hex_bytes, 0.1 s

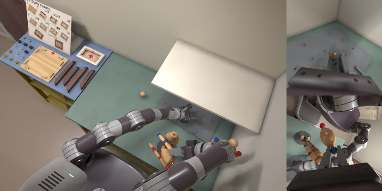R 138 893 167, -67 73 13, -74 -63 -23, 20. L 341 1234 460, 83 54 13, 15 1 -99, 34. Base. Camera 1284, 0 90 44, 100 0 0

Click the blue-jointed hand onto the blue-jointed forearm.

800800800800800800FFF80280482C800800800A35800800800
